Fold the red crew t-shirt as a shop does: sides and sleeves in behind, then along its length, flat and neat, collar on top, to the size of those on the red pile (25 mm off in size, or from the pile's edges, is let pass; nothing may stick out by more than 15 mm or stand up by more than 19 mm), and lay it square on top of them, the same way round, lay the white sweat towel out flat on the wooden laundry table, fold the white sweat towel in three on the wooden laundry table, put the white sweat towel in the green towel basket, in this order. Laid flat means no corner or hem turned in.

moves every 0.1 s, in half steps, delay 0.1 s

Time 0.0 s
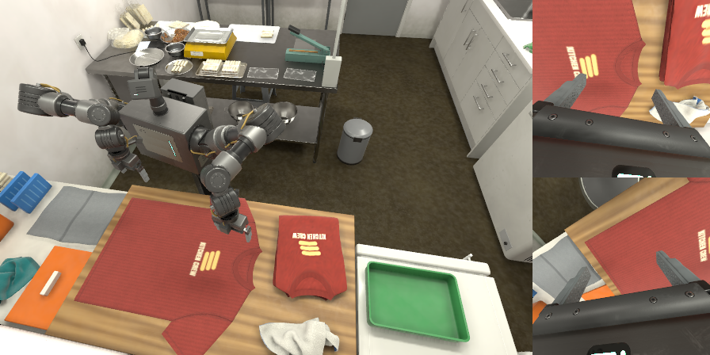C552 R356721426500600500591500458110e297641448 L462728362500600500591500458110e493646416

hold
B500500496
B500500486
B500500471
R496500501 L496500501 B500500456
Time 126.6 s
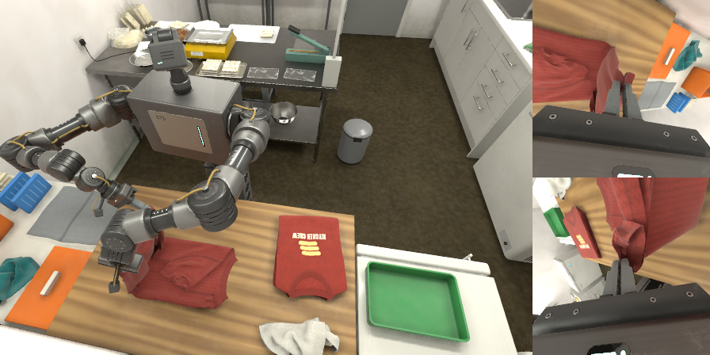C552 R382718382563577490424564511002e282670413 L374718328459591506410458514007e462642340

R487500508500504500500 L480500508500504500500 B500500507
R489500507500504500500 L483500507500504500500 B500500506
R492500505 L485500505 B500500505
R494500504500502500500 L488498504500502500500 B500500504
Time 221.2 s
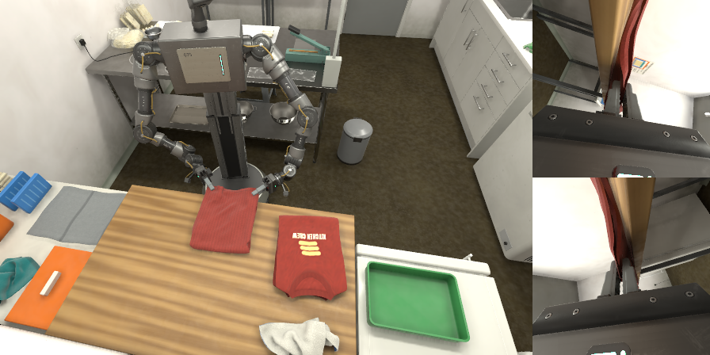C552 R424779447556509418503599513006e334742515 L473779438418508444498401488007e542722513

R498458493532498494500 L499456496532500493500
R498454495532500494500 L498454495534502493500
R498452495534500495500 L499452496532502493500e539420476
R498452495532500493500 L499452496532502493500e530424475
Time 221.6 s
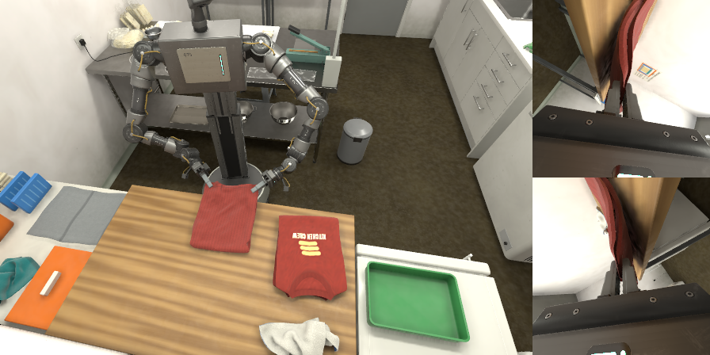C552 R423771445557524421506594533006e325736509 L473770437418524448494406467007e553707509

R498452493532500493500 L500452494532502493500
R498452493532498494500 L499450491532500494500
R499448491532498494500 L498450493532500494500
R499450491530500494500 L498450493530500494500
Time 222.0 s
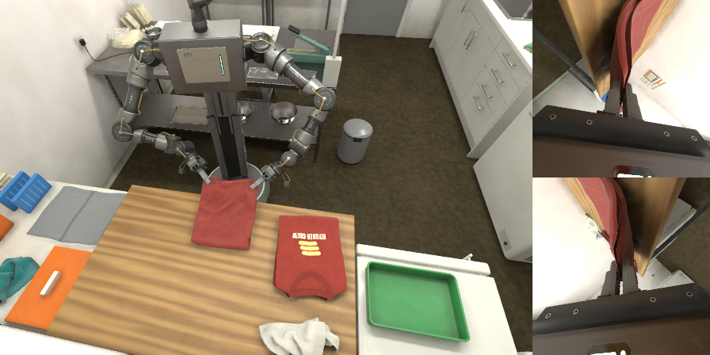C552 R423761444559538429510584553006e319728502 L473761436419538454490416447007e558693505

R499448491530500494500e477434447 L497448490530502494500
R499448491530498494500 L497448490530502494500
R498446489532498494500 L498446489532500493500
R497450490532500494500 L499448491531500492500
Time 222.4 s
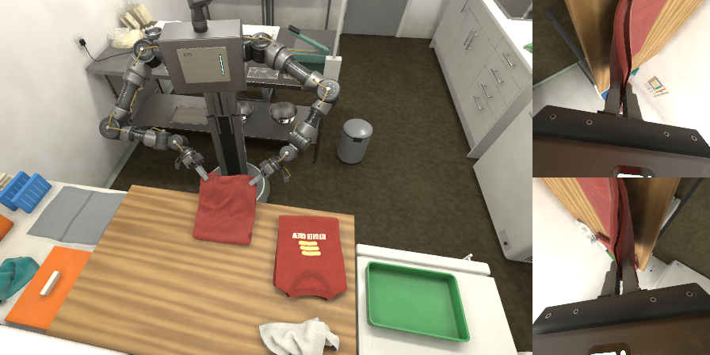C552 R423751442561549438513571569006e314716492 L472751434421549464487429431007e560681502

R497448490532500494500 L499448491530500494500
R498452493529500496500 L498450493529500496500e489446477
R498450493529500496500 L496448492527500495500
R498452495527500497500 L496450492524502494500
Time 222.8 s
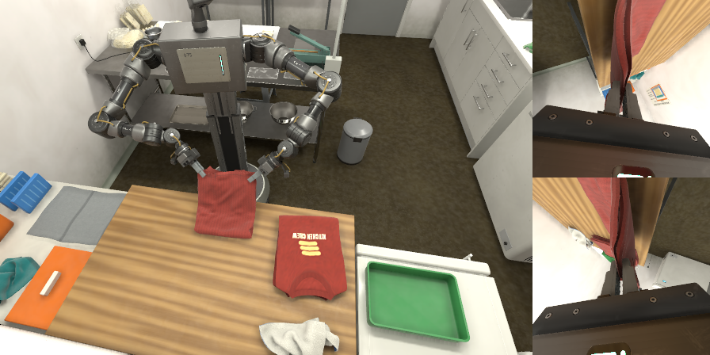C552 R422741440563558448516556582006e313701482 L472740432423559475485445418007e559671497

R496450492522500497500 L498450493521502495500
R498452495520500497500 L498450493520500497500
R499450496520500497500 L498448495520500497500
R499450496520500497500 L498450495518500496500
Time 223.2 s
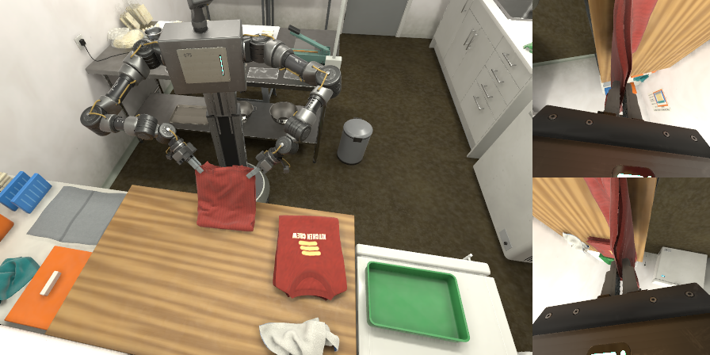C552 R422731439564564457517542589006e314689476 L472731431425564484483458411007e556662494

R499450496520498497500e504444482 L499450496518500496500
R498452495520500497500 L499452496520500497500
R498450495518500496500 L498450493520500497500
R499452496518500496500 L498452495518500496500
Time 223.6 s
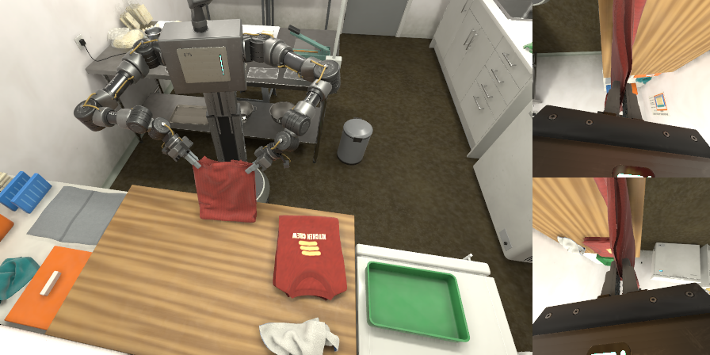C552 R422721438565568467518529594006e315679473 L472721430426567492482470406007e553655491

R499452497518500496500 L499452497517502495500
R501452498516500497500 L500454500516502497500
R499452497513500498500 L498454499514500497500
R501456498511498498500 L501454498511500498500
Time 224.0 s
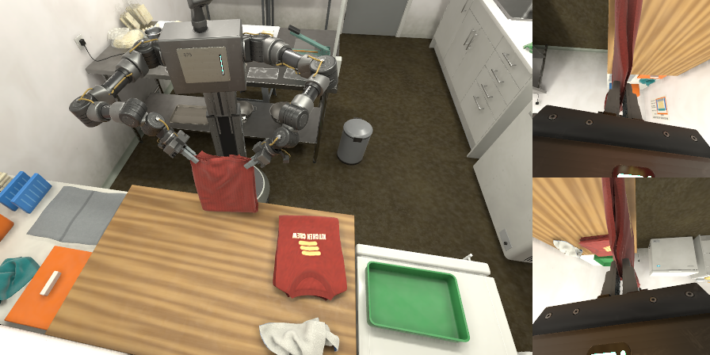C552 R422711437567570474518518597006e316672471 L471711429428569501481482403007e549648488

R501454498510500497500 L499452497510500497500
R501454498510500497500 L498454499511500498500
R498454499511500500500 L498456499511500498500
R498460499511500500500 L500460500510500497500e482466496
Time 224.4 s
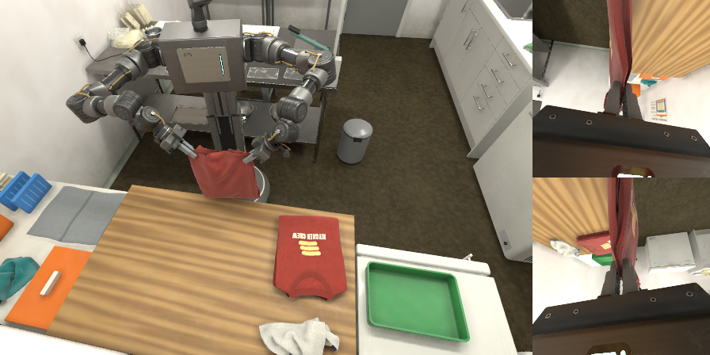C552 R422703437568570479518511598006e317666470 L471702429429570506482489402007e546643486

R500464500509500499500 L500464500509500499500
R500472500507500498500 L500470500507500498500
R500476500505500498500 L500476500506500500500
R500482500505500498500 L500482500504500499500
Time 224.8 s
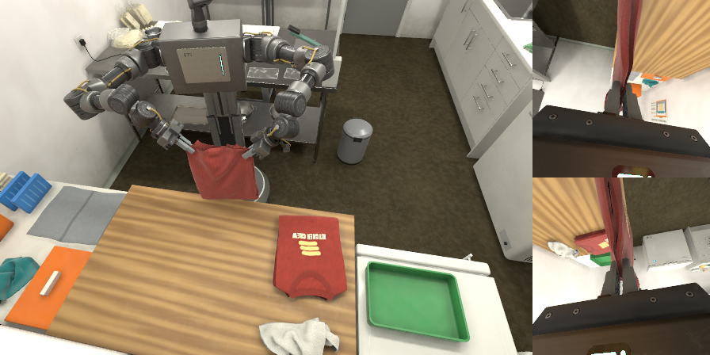C552 R422696436569571483519505598006e318661469 L471695428430571509481494402007e543637486

R500486500 L500488500504500499500
hold
hold
hold
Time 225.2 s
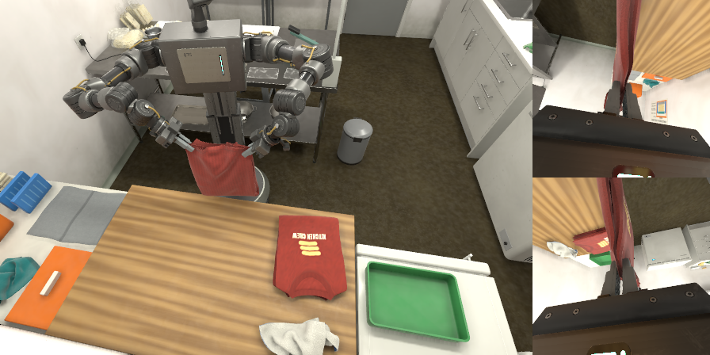C552 R422694436569571485518503598006e318659469 L471693428430571511481497402007e541635485

hold
hold
hold
hold
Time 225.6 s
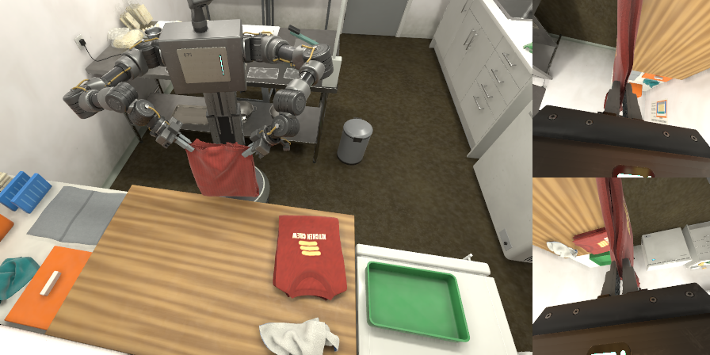C552 R422694436569571485518503598006e318659469 L471694428430571511481497402007e541635485

hold
hold
hold
hold
